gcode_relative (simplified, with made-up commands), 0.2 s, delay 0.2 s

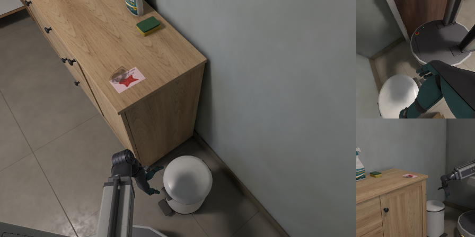R 273 387 599, 76 12 -64, -38 -73 -57, 93, tips 15 -10 122, 21 103 119, 4 105 123, -13 105 119, -28 102 98. Camera 242 78 1726, 16 46 -87, 96 -29 2

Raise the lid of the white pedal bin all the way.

G91 G1 X0.1 Y-0.1 Z-20.3
